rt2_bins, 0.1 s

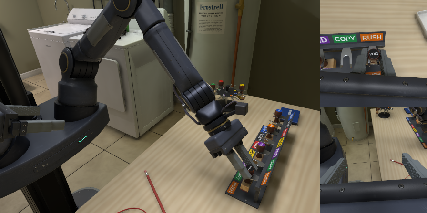R 294 -79 267, 12 88 -45, 99 -11 5, 110. L 691 168 88, 70 -14 -70, -21 -98 0, 22. Camera 745 -271 512, -50 71 -49, 83 55 -6

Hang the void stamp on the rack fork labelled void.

0 128 128 128 128 128 128 0 128 128 130 128 128 128 255
